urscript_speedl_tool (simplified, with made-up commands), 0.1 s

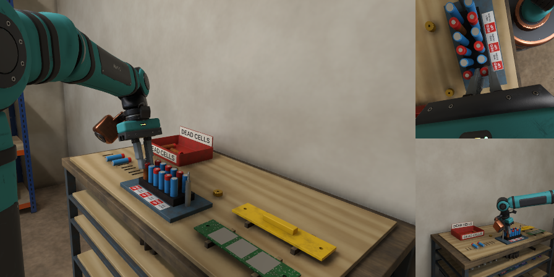R -157 291 779, 23 94 -26, -75 0 -66, 17. Base. Camera 377, 1 26 97, 100 -5 0

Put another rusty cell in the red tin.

speedl(in_tool([0.047, 0.001, -0.131, 0.00, 0.00, 0.00]), a=5)
rq_move(237)
set_base([0.000, 0.000, 0.00])
